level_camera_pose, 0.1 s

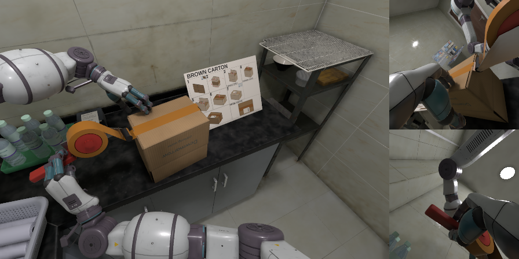R -406 486 336, -45 -1 89, -15 -98 -8, 16, tips 20 39 153, 29 75 154, 5 76 153. L -231 480 580, 41 91 4, -83 36 42, 90, tips 21 -3 153, 30 -113 154, 6 -113 154. Base. Head 6 46. Camera 703, 0 72 70, 100 0 0
R399621334455499589485402492016t500500500i500500500m500500500 L442620395541591504417536542090t500500500i500500500m500500500 B500500500 E500500

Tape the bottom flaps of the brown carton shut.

R399622334455500590486401493001t494531487i500476490m501493497 L442622395538592505416533543075i501510501
